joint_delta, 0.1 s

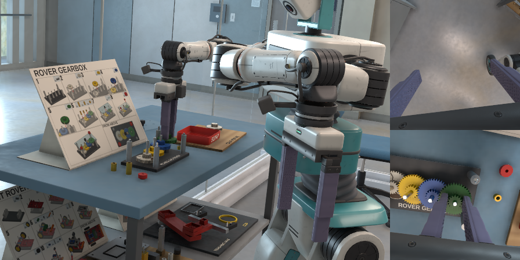R joints 77 76 -77 125 -92 92 -92, 356 -327 921, 0 0 -100, -64 -77 0, 27. L joints 95 -7 82 109 83 97 77, 314 517 994, 0 0 -100, 0 -100 0, 128. Torso joints 361. Base. Camera 756 1340 1351, -27 -93 -23, -96 26 8

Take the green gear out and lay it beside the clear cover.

R500500500500500500500473 B500500500
